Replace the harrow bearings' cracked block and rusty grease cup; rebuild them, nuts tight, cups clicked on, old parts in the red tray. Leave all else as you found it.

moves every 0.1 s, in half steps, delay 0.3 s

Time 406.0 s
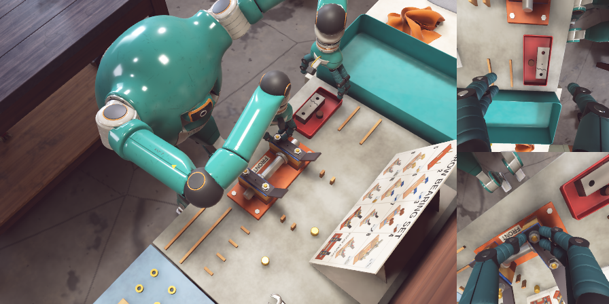C560 R501778422500600500594500534019t500482646i512517647m488517646e458734361 L537759452500600500425500567115t500566645i512435646m488435647e544713525

Rt500505500i500495500m500501500
R500500500t500501500i500494500
R500500500500508500500t500500499i500493499
R500500500500544500500i500492499
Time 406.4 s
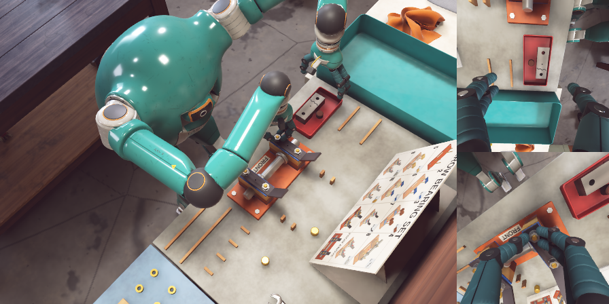C560 R501778421500600500594500534010t500487646i512513647m488514647e458734361 L537759452500600500425500567115t500566645i512435647m488435647e544713525

R500502500498582501500t500504498i500496498m500498499
R500500500499600503500t500509497i500494497m500495499
R499500498501604502500t500513496i500492496m500492498
R501500497500606500500t500513495i500490496m500492498
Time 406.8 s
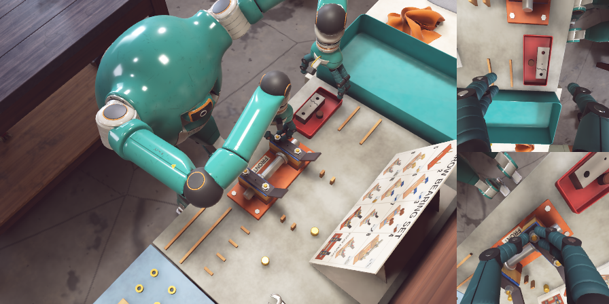C560 R501778422500600500600500504010t500486646i512510648m488516646e458733361 L537759452500600500425500567115t500566645i512435647m488435647e544713525

R501500497498604501500i500490495e496482499
R501500497498604501500m500495498
R501500497500606500500
R499500496500606500500i500490496
